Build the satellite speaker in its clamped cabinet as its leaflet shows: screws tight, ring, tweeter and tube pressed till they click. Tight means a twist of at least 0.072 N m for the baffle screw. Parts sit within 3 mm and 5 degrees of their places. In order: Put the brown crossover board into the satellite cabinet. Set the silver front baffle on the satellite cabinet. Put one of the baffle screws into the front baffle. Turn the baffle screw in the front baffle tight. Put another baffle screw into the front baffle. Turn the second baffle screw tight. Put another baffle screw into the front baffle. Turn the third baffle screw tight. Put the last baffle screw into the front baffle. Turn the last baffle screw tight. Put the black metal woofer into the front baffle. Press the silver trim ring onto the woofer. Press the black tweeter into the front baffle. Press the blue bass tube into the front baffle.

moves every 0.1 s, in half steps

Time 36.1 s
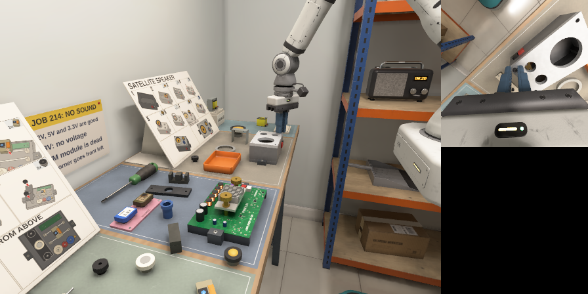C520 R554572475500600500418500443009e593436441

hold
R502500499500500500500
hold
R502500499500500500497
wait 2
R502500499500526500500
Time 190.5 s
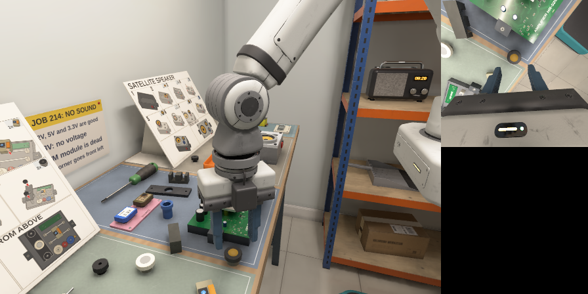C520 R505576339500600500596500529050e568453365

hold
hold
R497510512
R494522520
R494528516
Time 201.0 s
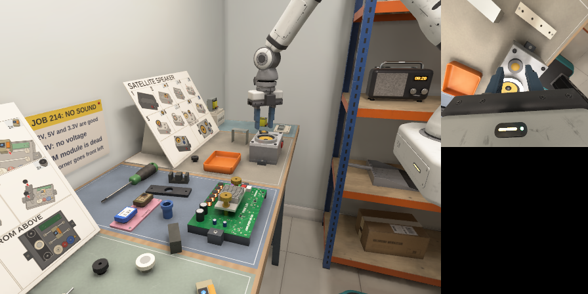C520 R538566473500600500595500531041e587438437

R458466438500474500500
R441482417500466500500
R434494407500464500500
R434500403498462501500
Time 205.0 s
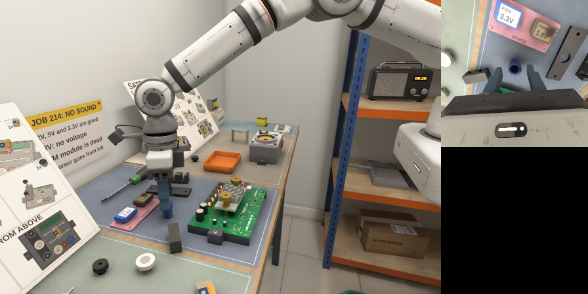C520 R469580376500600500488500599046e550476386

R500508500
R502508499
hold
hold
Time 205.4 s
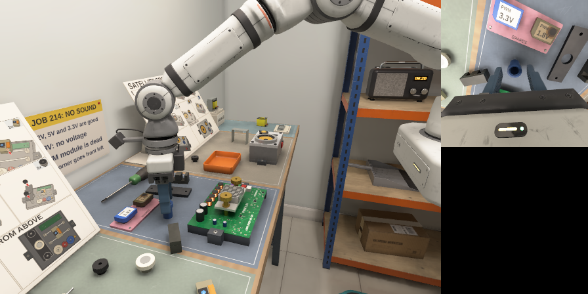C520 R469582376500600500488500599046e549477386

R500500500501500502468
hold
hold
hold
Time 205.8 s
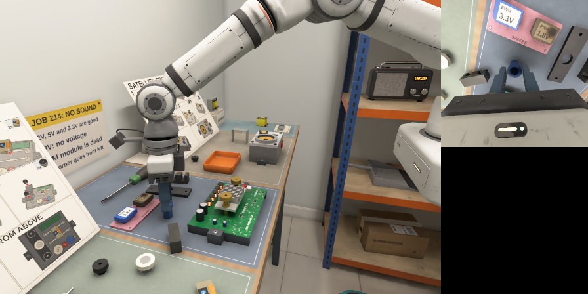C520 R469582376499600500488500599028e549476386

hold
hold
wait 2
R500480500
R501458502
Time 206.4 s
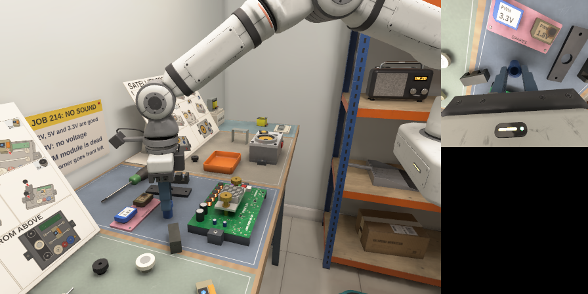C520 R469581376499600500488500599027e550475386

R508432507
R517416516501498497500
R534420539
R551438562500498500500
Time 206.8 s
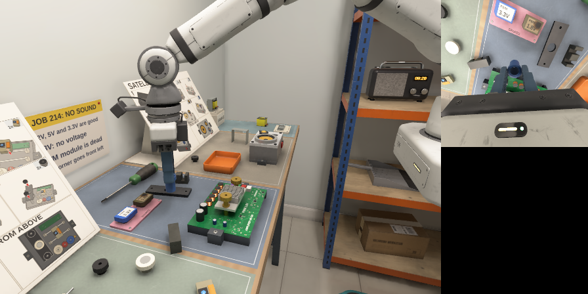C520 R471566379500600500487500599027e555463388

R565462578
R571484586
R572498588
R573500589502498499500
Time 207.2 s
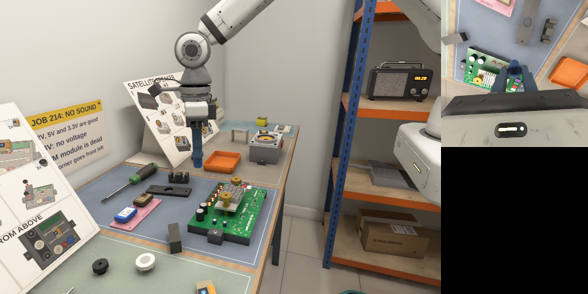C520 R487560398499600500487500599027e565448398

R575498589
R575498589
R574500587499498498500
R572500588
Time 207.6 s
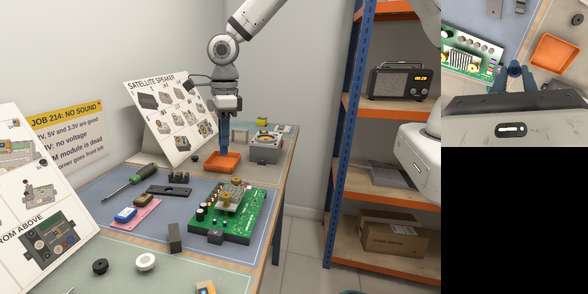C520 R504560417499600500485500599027e573440407

R573500589502498499500
R575500589
R574498587
R572498588500498500500
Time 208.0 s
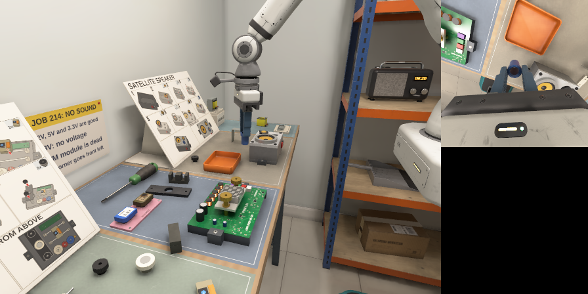C520 R520560437500600500484500599027e582434417

R572500588
R575500589
R574500587502498499500
R571500586
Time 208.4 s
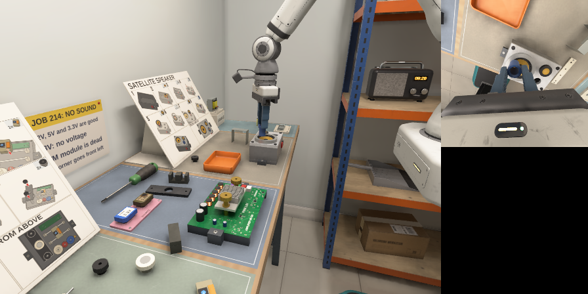C520 R534560454499600500483500599027e590431426

R563500577
R552502564
R535510541
R518518520
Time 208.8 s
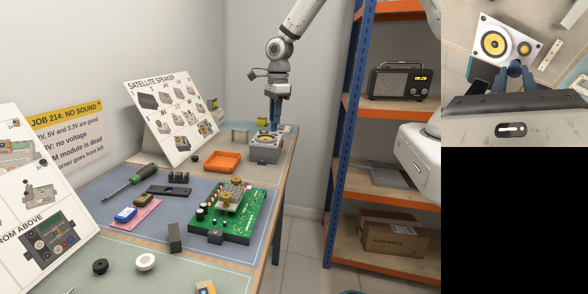C520 R547561470499600500482500598027e595431433

R505516506
R501506502
hold
R500498500500498500500
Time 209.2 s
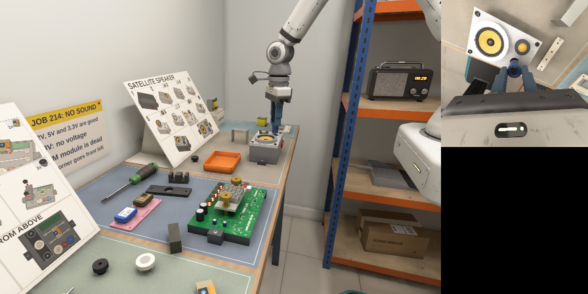C520 R548563471500600500482500598027e594432435

hold
R500500500500500500500
hold
R500502500
R500504500
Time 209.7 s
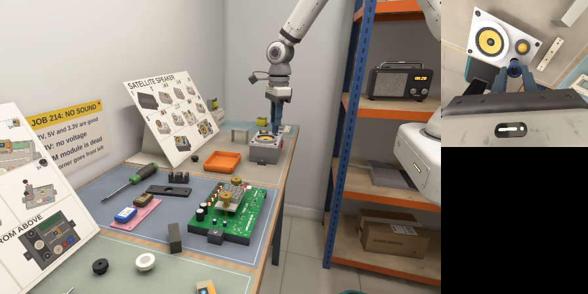C520 R548563471500600500482500598027e594432435

R500506500
R500506500
R500508500
R500510500
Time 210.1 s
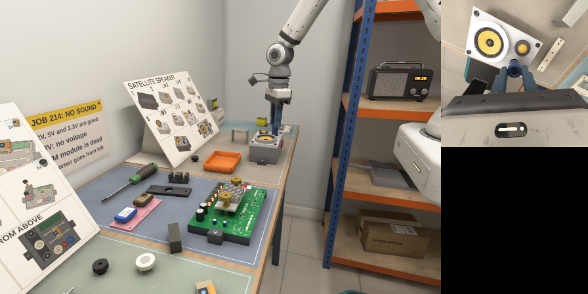C520 R548565471500600500482500598027e593432435

R500512500
R500512500
R500514500
R500512500
